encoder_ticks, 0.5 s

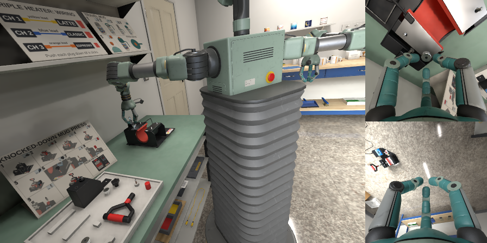R joints 92 129 -87 121 -128 117 136, 105 -587 1096, 0 0 -100, 100 -6 0, 14, tips 0 -15 147, 13 8 146, -13 7 146. L joints 96 54 -119 68 -101 82 -162, 543 473 994, 0 0 -100, -86 -51 0, 33, tips 0 24 146, 21 -13 147, -21 -12 147. Torso joints 489. Base. Camera -588 534 1372, 87 -32 -38, -39 -91 -15
3099,3518,1061,3427,594,3377,3598,14,0,-15,147,13,8,146,-13,7,146,3142,2659,693,2824,904,2980,207,33,0,24,146,21,-13,147,-21,-12,147,489,0,0,2048

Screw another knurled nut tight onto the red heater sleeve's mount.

3099,3518,1061,3427,594,3377,3598,14,0,-15,147,13,8,147,-13,8,147,3164,2787,698,2964,840,2982,636,33,0,24,146,22,-13,147,-21,-12,147,489,0,0,2048
